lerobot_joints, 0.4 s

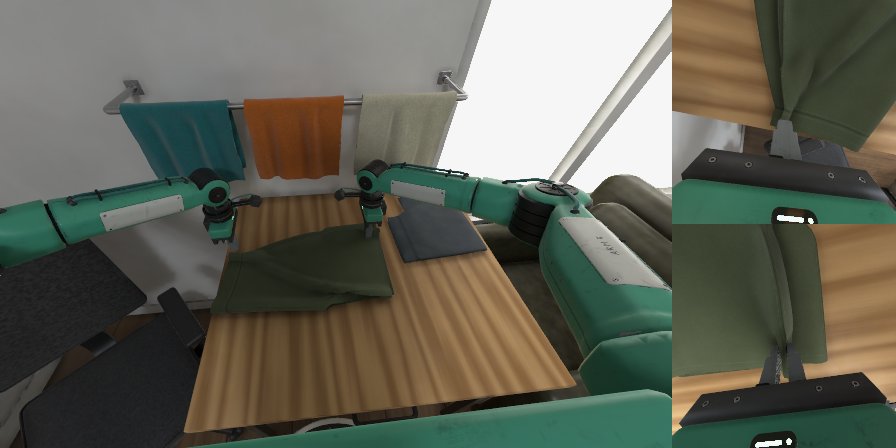R joints 77 27 -94 72 82 -78 -44, 685 -165 831, -3 0 -100, 100 1 -3, 11. L joints 83 40 -99 90 84 -76 -37, 635 232 871, 0 0 -100, -100 -4 0, 0. Torso joints 656. Base. Head -6 46. Camera 137 -8 1448, 69 -7 -72, -10 -99 0
{"right_j1.pos": 76.5, "right_j2.pos": 26.8, "right_j3.pos": -93.8, "right_j4.pos": 72.1, "right_j5.pos": 82.4, "right_j6.pos": -78.2, "right_j7.pos": -44.1, "right_grip.pos": 10, "left_j1.pos": 82.9, "left_j2.pos": 40.4, "left_j3.pos": -99.3, "left_j4.pos": 89.5, "left_j5.pos": 84.2, "left_j6.pos": -75.9, "left_j7.pos": -37.2, "left_grip.pos": 0, "t1.pos": 655.6, "forward.pos": 0.0, "left.pos": 0.0, "turn_left.pos": 0.0, "pan.pos": -5.7, "tilt.pos": 45.8}

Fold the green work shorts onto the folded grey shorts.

{"right_j1.pos": 76.4, "right_j2.pos": 23.4, "right_j3.pos": -92.9, "right_j4.pos": 64.0, "right_j5.pos": 85.1, "right_j6.pos": -80.8, "right_j7.pos": -49.0, "right_grip.pos": 5, "left_j1.pos": 82.9, "left_j2.pos": 40.4, "left_j3.pos": -99.3, "left_j4.pos": 89.5, "left_j5.pos": 84.1, "left_j6.pos": -75.9, "left_j7.pos": -37.2, "left_grip.pos": 0, "t1.pos": 655.6, "forward.pos": 0.1, "left.pos": 0.0, "turn_left.pos": 0.0, "pan.pos": -5.7, "tilt.pos": 45.8}
